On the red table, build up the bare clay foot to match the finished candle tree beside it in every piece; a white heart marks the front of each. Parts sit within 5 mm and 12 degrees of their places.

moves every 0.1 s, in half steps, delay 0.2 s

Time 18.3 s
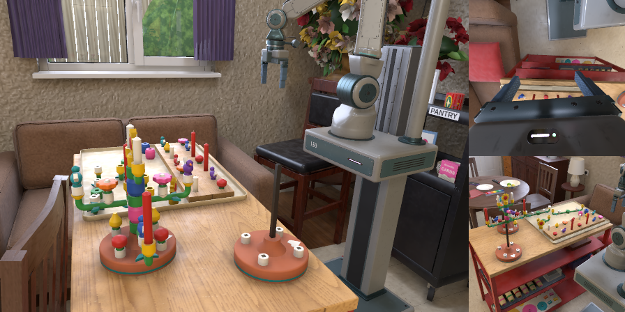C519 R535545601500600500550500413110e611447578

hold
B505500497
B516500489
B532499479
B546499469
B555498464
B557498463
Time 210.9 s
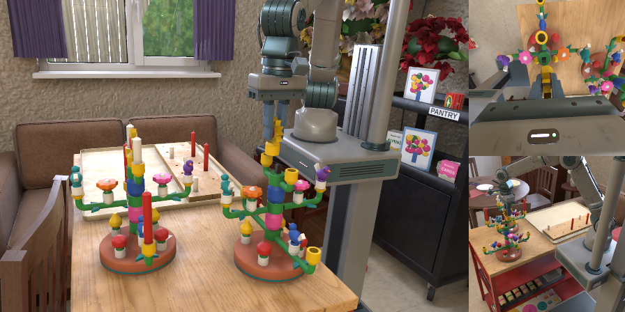C519 R520551434500600500409500459015e559461508

R515512483
R509512491
R504510496
R500510500
R500508500
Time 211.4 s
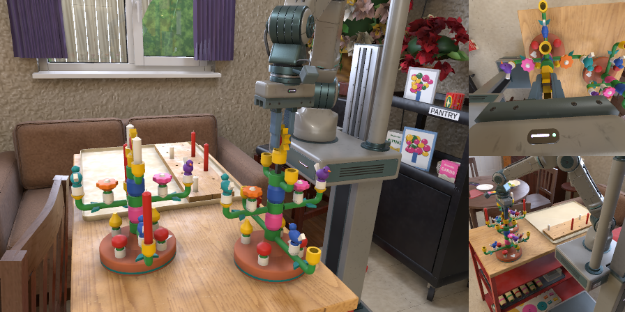C519 R523555430500600500409500459015e560463505

R500508500
R500508500
hold
hold
hold
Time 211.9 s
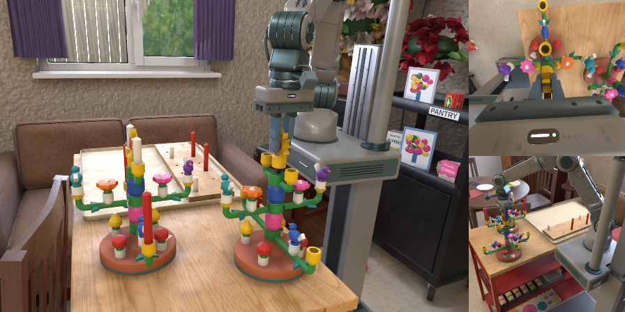C519 R523557430500600500409500459015e560463504

R500506500
R500514500
R500518500
R500514500
R500508500
R500502500500500500515
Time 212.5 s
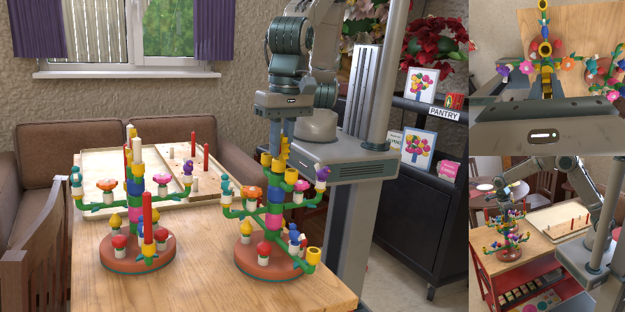C519 R523560430500600500409500459015e560464503

hold
hold
hold
hold
hold
R500482502
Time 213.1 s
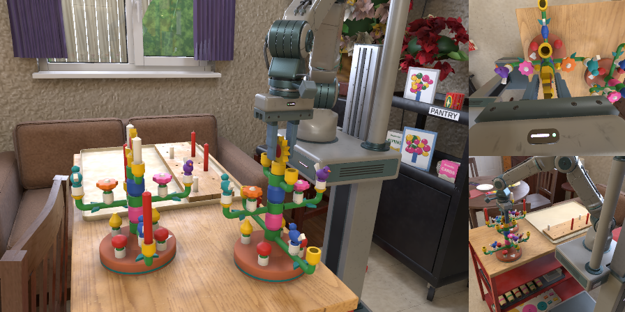C519 R523561430500600500409500459030e560464502

R500462504
R493444515
R483438533
R462446565
R448464594
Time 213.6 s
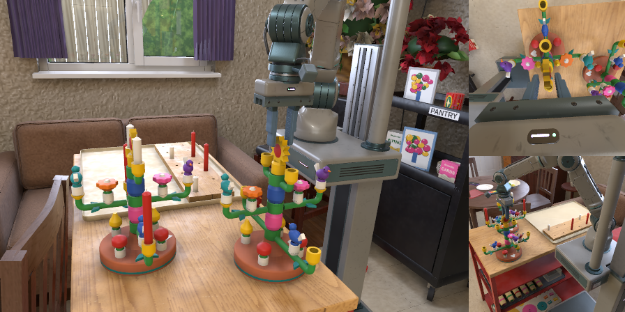C519 R522552432500600500409500459030e560462506

R440482611
R438496615
R436506615
R436512613
R438516613
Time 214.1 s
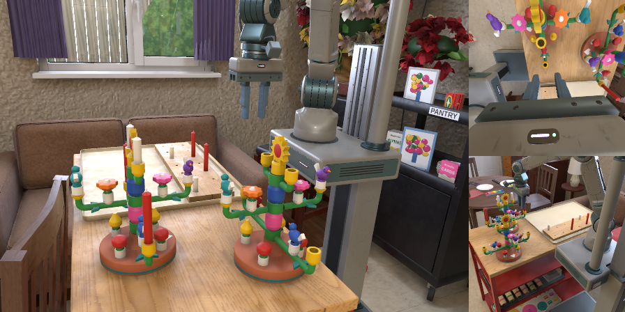C519 R508545458500600500409500459030e558454523

R438520613
R438524613
R438526611500502500510
R438530611
R438530611
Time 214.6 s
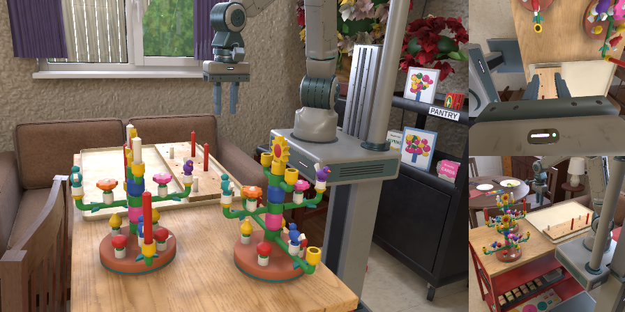C519 R491551488500600500409500459030e555450535

R438532611
R438534609
R440538609
R441540607
R439542607
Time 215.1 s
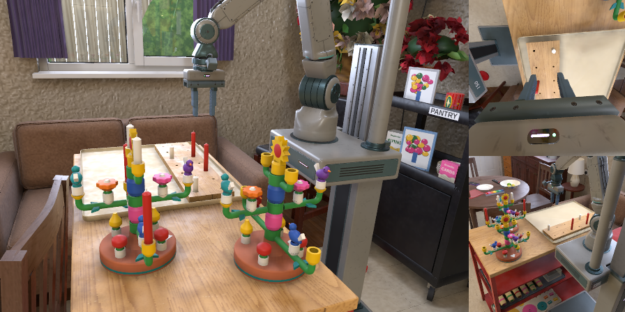C519 R475559518500600500409500459040e548451538

R439544607
R441546607
R441548605
R441552603
R441558603
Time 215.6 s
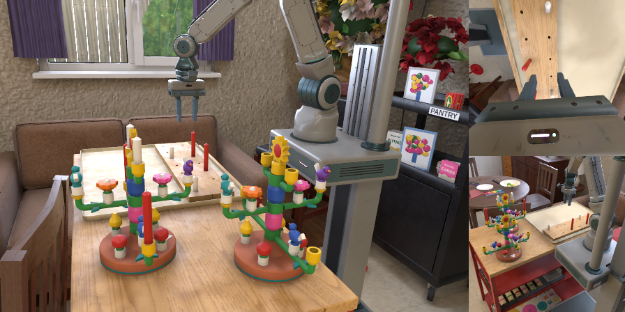C519 R459571547501600500409501459040e531457538

R443562601500502502500
R446568596
R453576584
R460580571
R474566544
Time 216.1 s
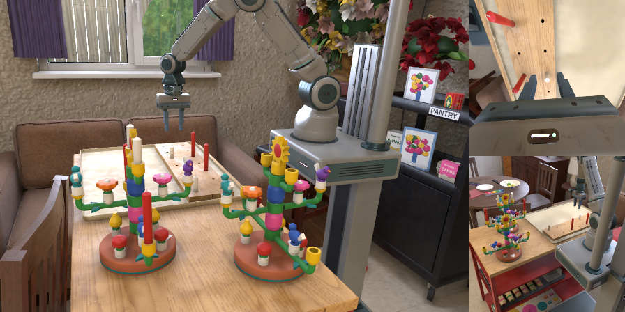C519 R445588574501600500408500460040e509470546

R488546519
R498522504
hold
hold
R500498498
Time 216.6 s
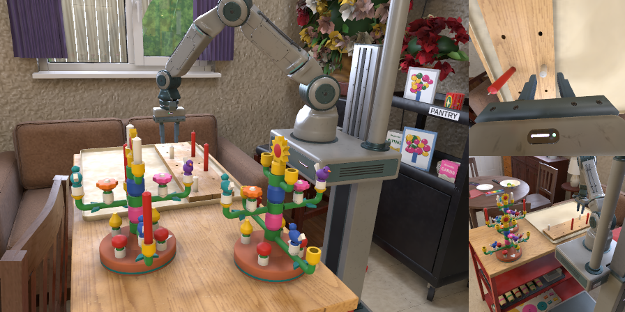C519 R440601582500600500408500460040e497480553

hold
hold
R506514503
R512530503
R510546503
R504552502
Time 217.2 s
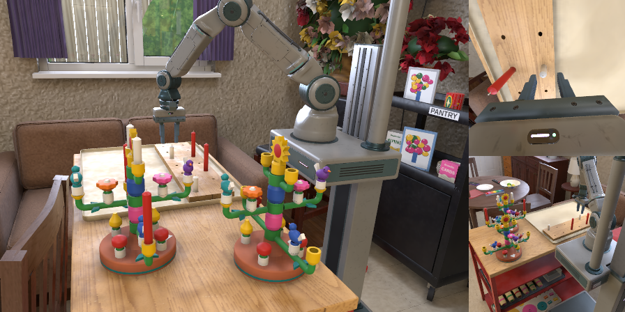C519 R441602582500600500408500460040e497481553

R502544502
R500528500
R500512498
hold
hold
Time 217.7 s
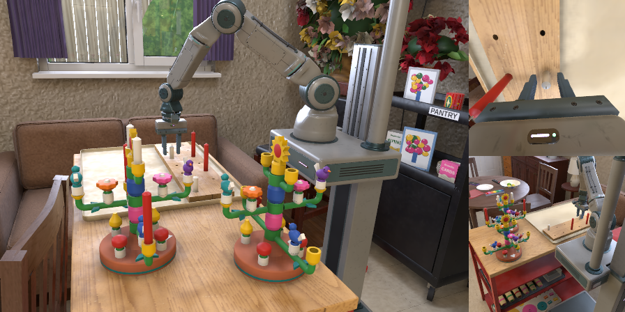C519 R442613583500600500408500460040e493486555

R502500500500502498460
hold
R500500500500500500500
hold
hold
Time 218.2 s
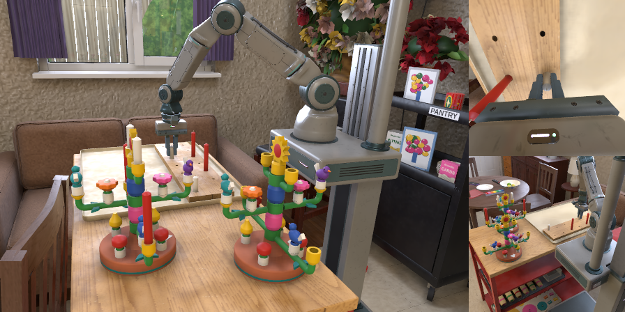C519 R442613582501600500408501461015e492487555

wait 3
R500488500
R500472500
R500452500
R502438498
R505424484e536458475
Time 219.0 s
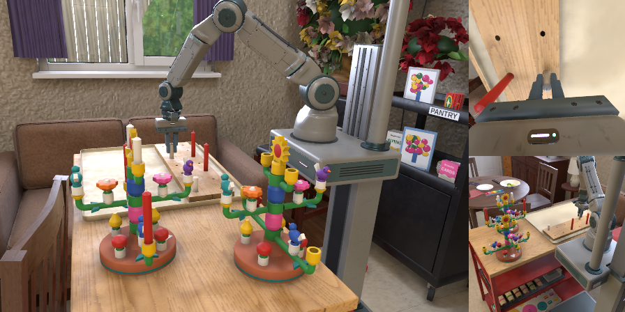C519 R442609583501600500408500461015e494485554

R509414465500498500500
R515410437500496500500
R521416416500496498500
R527424402500494498500
R529430398
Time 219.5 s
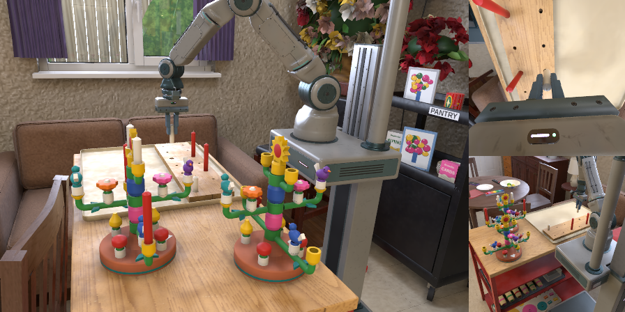C519 R444588573500600500409500459015e505473548

R531436396500496500500
R533440394500494500500
R536442391500494498500
R538444391500496498500
R540448391498496500500
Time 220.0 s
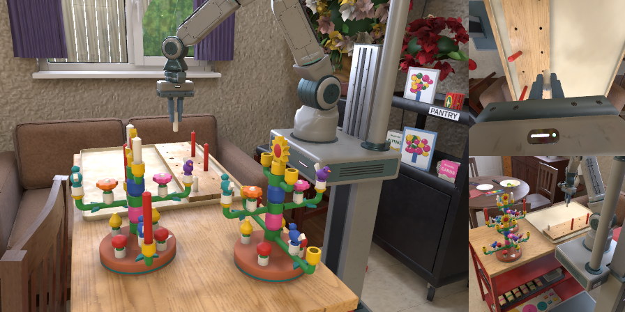C519 R452570545500600500411500455015e523461537

R543450391498494500500
R545452392500494498500
R545454392500496498500
R547456392500496500500
R549456394500494500500
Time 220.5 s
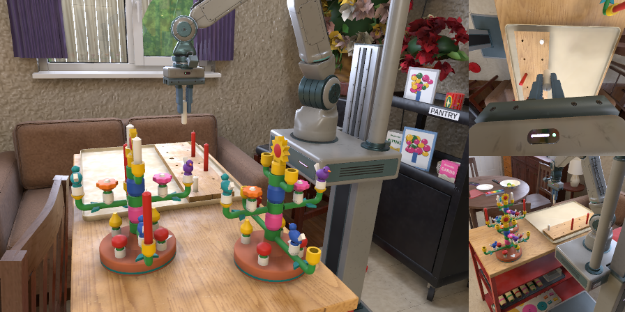C519 R463556516501600500413501451015e538455533

R555458392498494500500
R555460392498496500500
R557464393500496500500
R559466395500494500500
R563468395500494500500
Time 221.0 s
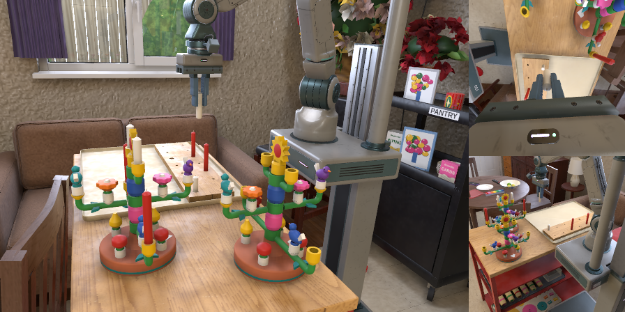C519 R477545487500600500415500447015e547453530

R565468395500494500500e521508466
R567472395
R569476396498496498500
R571482398498494498500
R573486398500494500500
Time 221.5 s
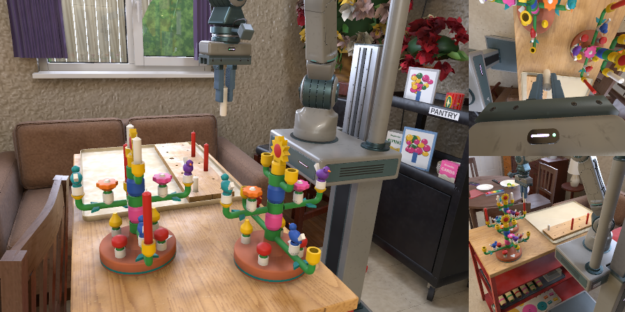C519 R494537458500600500418500443015e553455522

R577492398500494500500
R579500400498494500500
R578514404498494500500
R574530412
R558554431500496500500
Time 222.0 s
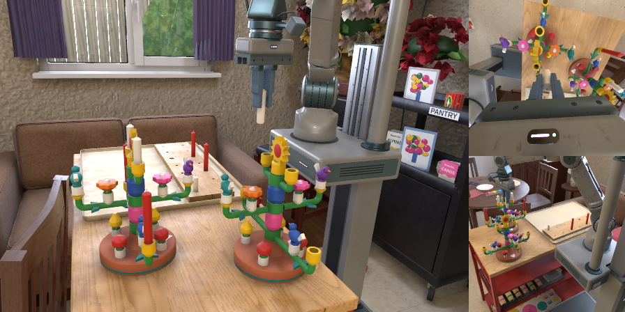C519 R515535431501600500421500439015e557460509

R538568455
R518562479
R506546495
R500524502
hold
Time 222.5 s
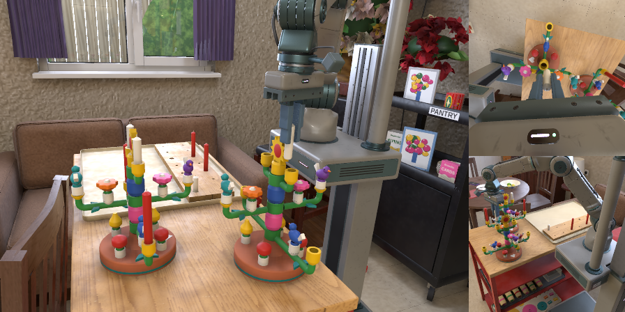C519 R526550418500600500422500437015e559468498

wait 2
R500500500
hold
R502500500
R506502501
R508504501
R510506501498500500500
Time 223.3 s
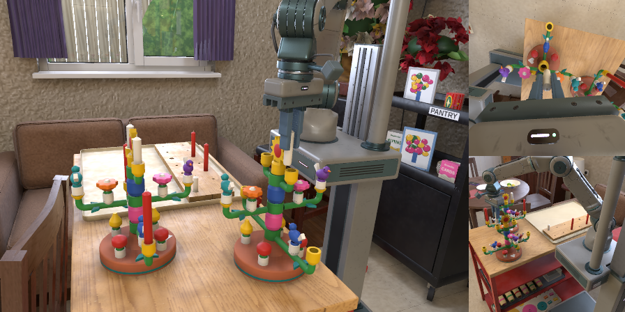C519 R526552418500600500422500437015e559469497

R508506501
R506506501
R504508500500500498500
R502512500
R500512500
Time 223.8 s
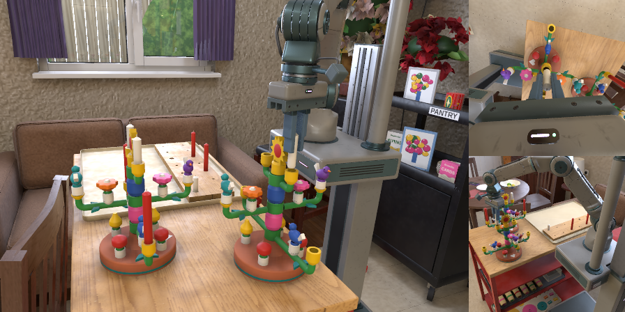C519 R528553418500600499422500437015e560468497

R500510500
R500510500
R500512502
R500512502
R500510500
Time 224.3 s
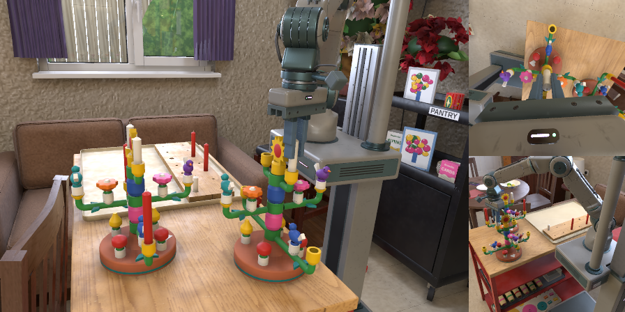C519 R528556418501600499422500437015e560469497

R500510500
R500510500
R500506500
hold
R500502502500500500515
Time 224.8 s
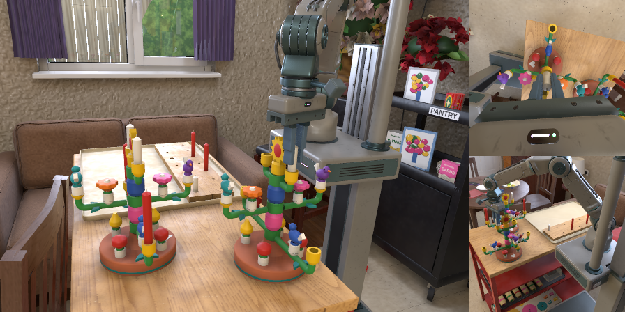C519 R528559418501600499422500437015e560470496

hold
R500500500
hold
hold
hold
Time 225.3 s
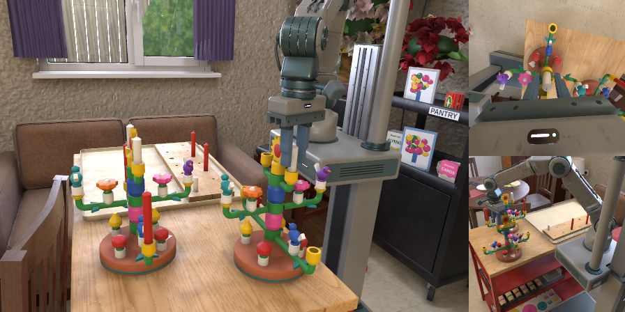C519 R528559418501600499422500437030e560470496

R500482502
R498462504
R490438517498500500500
R479426536494500497500
R460436565493500493500
R446460590491500491500
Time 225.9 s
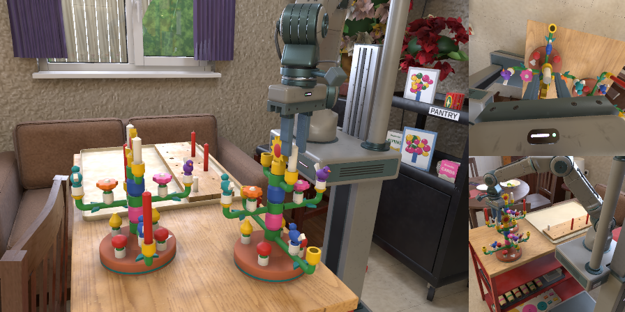C519 R528552419501600499422500437030e560467499

R439488601491500491500
R437508605491500491500
R437524603491500491500
R437536601491500491510
R439544599491500493500
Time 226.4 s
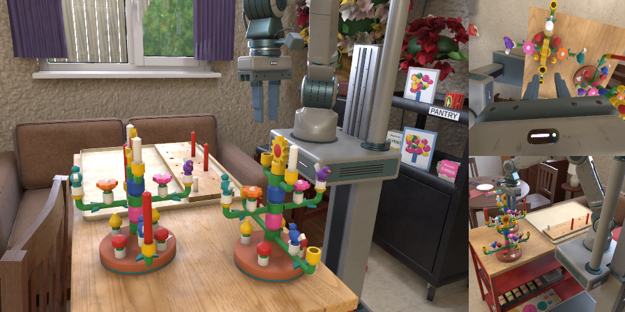C519 R514544442508599490422500437030e556456518

R441548597491500493500
R442552595491500493500
R442558593491500493500
R442564591491500491500e458512500
R444566590493500491500
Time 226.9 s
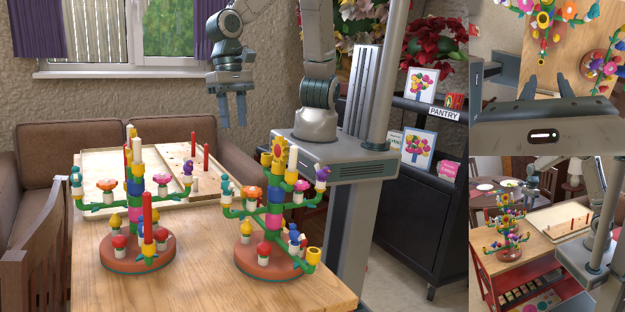C519 R498555468515597481422500437040e549453528

R446572586493500493500
R449576584492500495500
R449582580492500495500
R453588574493500493500
R460594563492502495500
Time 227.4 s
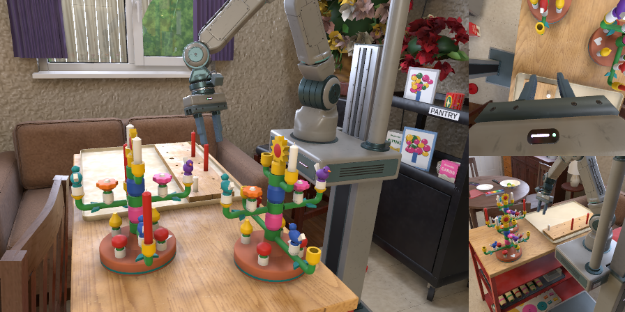C519 R483574492522594473422500437040e534459528

R470592550494502497500
R481572529498500498500
R491548511
R498524502
hold
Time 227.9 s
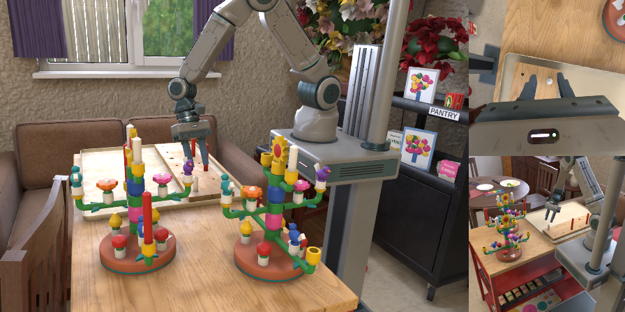C519 R474597507526591468422500438040e512472529

hold
hold
R498510500
R496522500
R494534499
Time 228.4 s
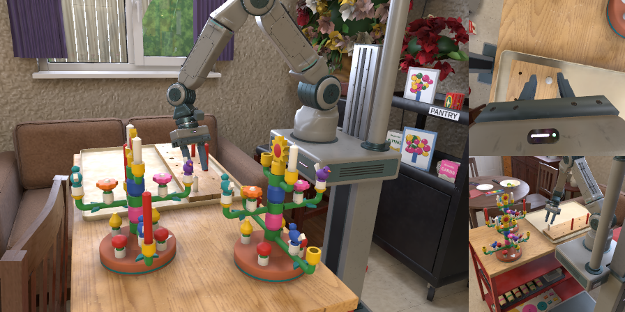C519 R474600507526591468422500438040e511473528

R494540499498502500500
R496542502
R498540500
R500530500
R500518500
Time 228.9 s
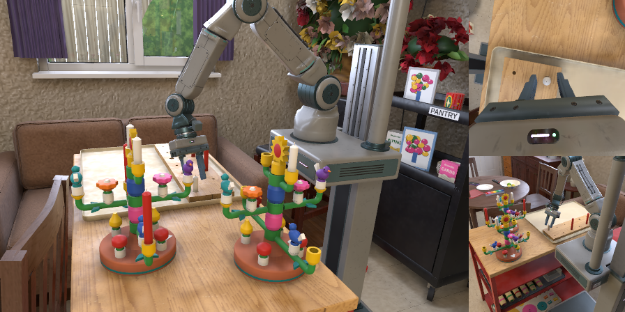C519 R473609507526591467421500438040e505479528

R500508500
hold
hold
R500498500500500500460
hold
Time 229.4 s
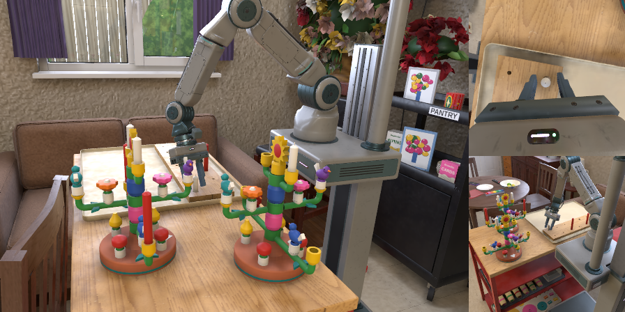C519 R473613507526591467421500438040e502482527

hold
hold
hold
hold
R500488500
R500472500
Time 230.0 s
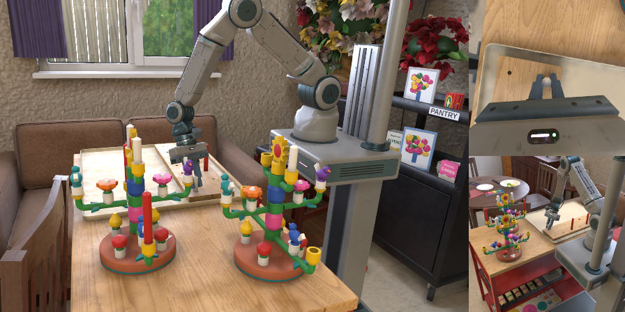C519 R473613507526591467421500438015e502482527

R500452500
R502436498
R511418489
R523404472
R536400453
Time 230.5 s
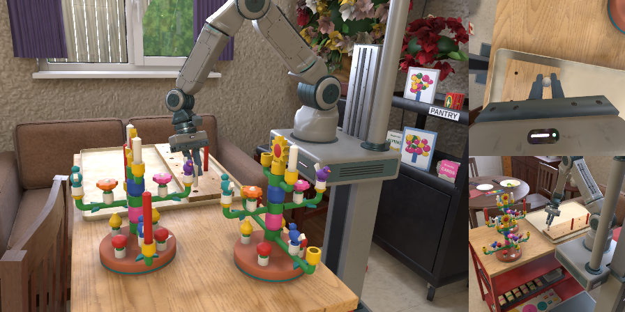C519 R473602507525591467421500439015e507476528

R544404436502498500500
R551410426
R555416420
R559422417
R560426413
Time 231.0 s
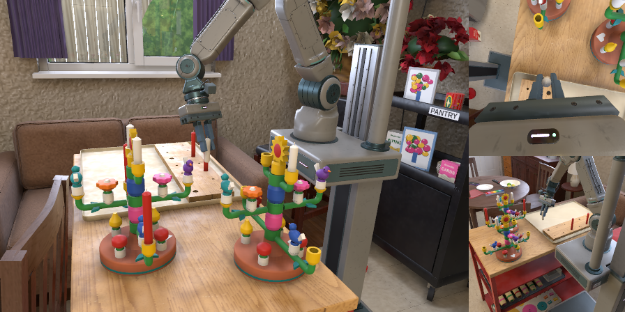C519 R484576491525591468422500438015e528461529

R560430411
R562434411498498500500
R562438407
R564444405
R562456405
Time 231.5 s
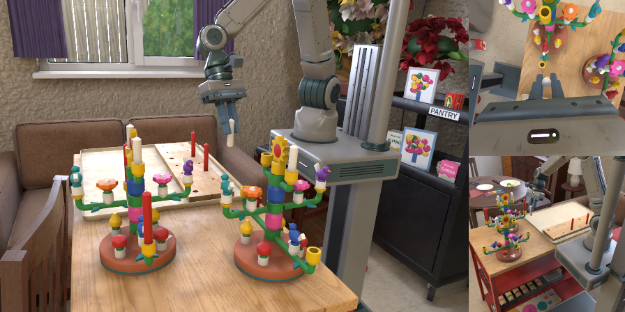C519 R500558468525591468422499437015e544454530

R560472413
R542494437e513506471
R523512466
R509514487
R502506498500500498500
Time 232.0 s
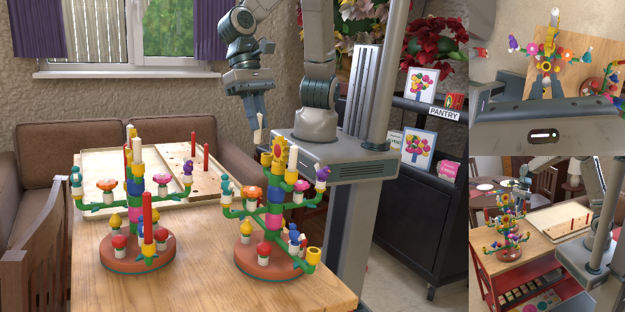C519 R514550446525591468422499437015e550454525

hold
hold
hold
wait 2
R498500502
hold
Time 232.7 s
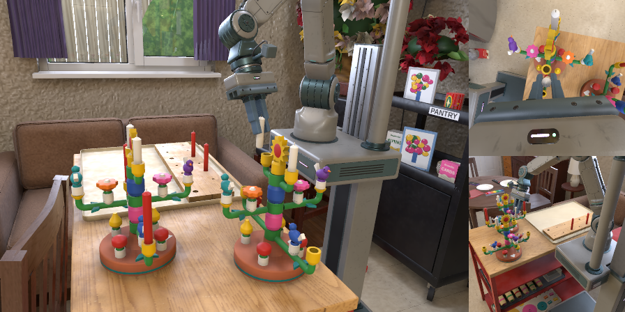C519 R514552446526591468422500437015e550455523

hold
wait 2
R502500498
R504500496
R507500493
R507500493
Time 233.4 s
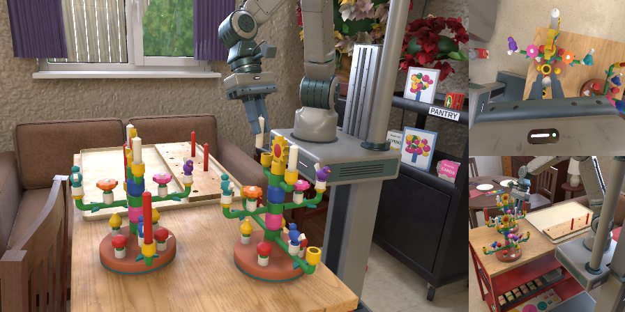C519 R514552446526591468422500437015e550455523

R509502493
R509502493
R509500493
R507500493
R507502493
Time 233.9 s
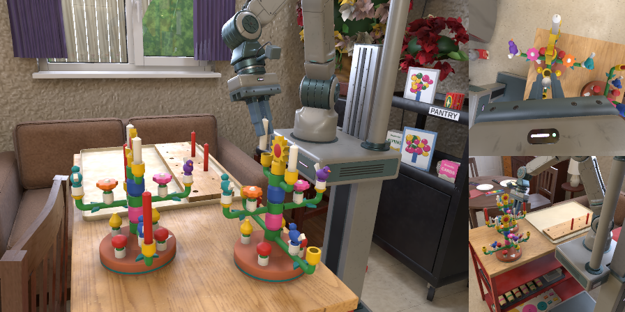C519 R516552444526591468422500437015e551455522

R507504493
R507504493
R507504493
R504506496
R500510498
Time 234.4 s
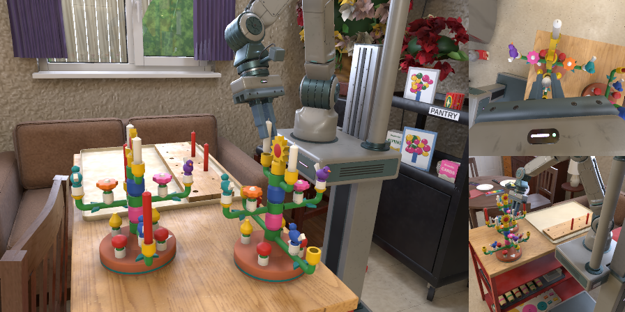C519 R518553441526591468422500437015e551455521

R500512500
R500512500
R500510500
R500510502
R500512502
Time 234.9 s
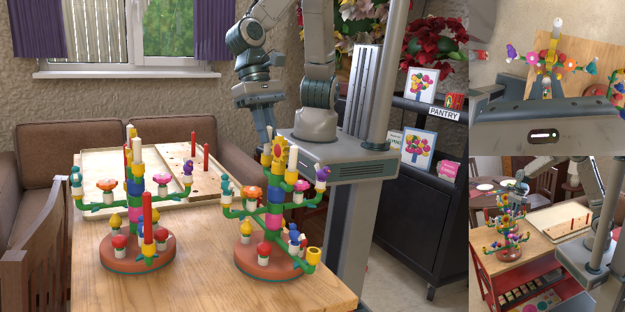C519 R518556441526591468422500437015e550456520

R500512500
R500510500
R500506500
hold
R500502500500500500515
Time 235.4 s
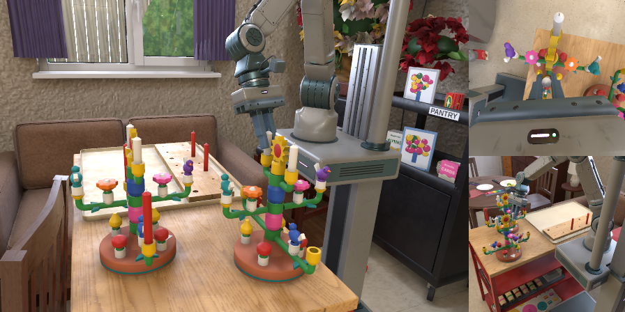C519 R519559441526591468422500437015e549457519

hold
R498500500
hold
hold
hold
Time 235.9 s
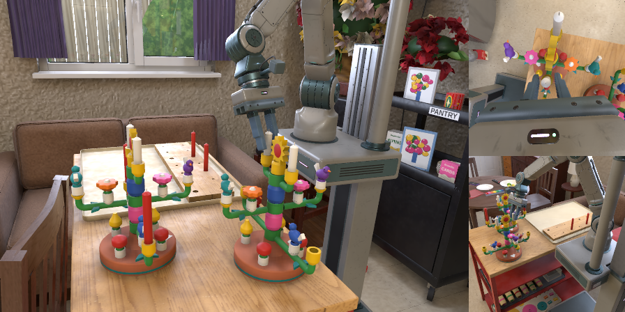C519 R518559441526591468422500437030e549457519

R502482500
R500462504
R495436514500498502500
R489422531
R479424562502492502500
R466442593504488502500
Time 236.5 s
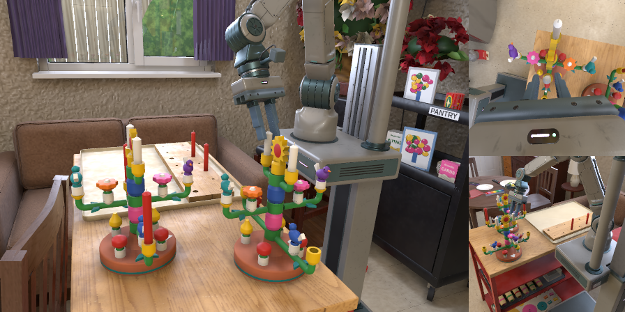C519 R518551442526591468422500437030e551455522

R456466613504488502500
R454486618504488502500
R453502622506488505500
R453510622506488504500
R453516622506488503500
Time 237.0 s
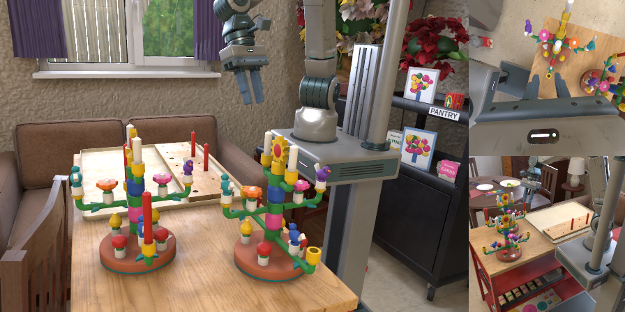C519 R509538466526592472428499430030e555450537

R453522622504486502510
R452526620504488504500
R454530620504488504500
R454532620506488504500
R454536618506488504500
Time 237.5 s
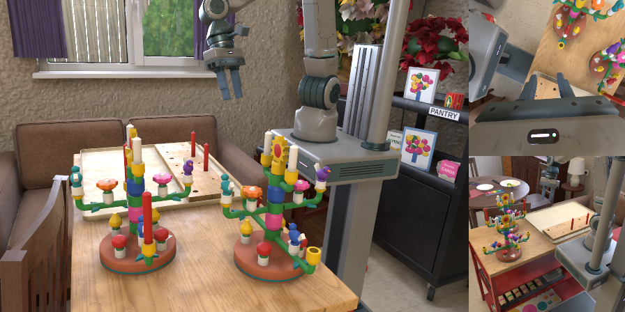C519 R497542498526594478436499423040e554448545

R454538616504488504500
R454540616504490504500
R454542614504490504500
R454544614504490504500
R454546612504488504500e438522493
